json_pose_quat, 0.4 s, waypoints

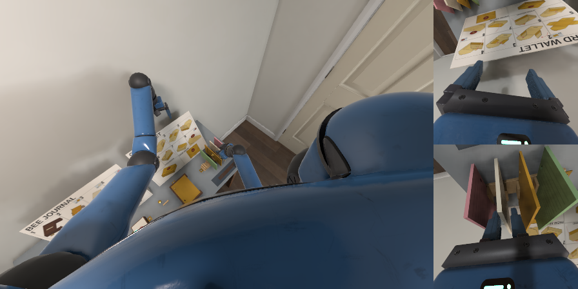R 453 -188 99, 53 23 -82, -41 91 -1, 24. L 643 80 337, 0 0 -100, 0 100 0, 94. Base. Camera 90 -24 951, 43 -17 -89, -37 -93 0
{"right": {"position": [0.453, -0.188, 0.099], "rotation": [0.295, -0.198, 0.933, 0.059], "gripper": 0.024}, "left": {"position": [0.643, 0.080, 0.337], "rotation": [0.000, 0.000, -1.000, 0.000], "gripper": 0.094}, "base": [0.000, 0.000, 0.000]}

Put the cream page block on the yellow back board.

{"right": {"position": [0.453, -0.188, 0.100], "rotation": [0.293, -0.198, 0.933, 0.061], "gripper": 0.000}, "left": {"position": [0.642, 0.080, 0.337]}}
